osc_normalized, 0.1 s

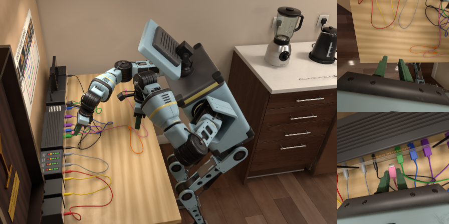R 682 15 90, 45 -2 -89, -4 -100 0, 19. L 410 287 320, 13 -3 -99, -22 -98 0, 31. Base. Camera 566 1364 1184, -20 -78 -59, -97 22 5

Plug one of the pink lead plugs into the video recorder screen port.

[0.012, 0.035, -0.060, -0.005, -0.001, 0.012, 0.82, 0.000, 0.000, 0.000, 0.000, 0.000, 0.000, 0.44, 0.000, 0.000, 0.000]
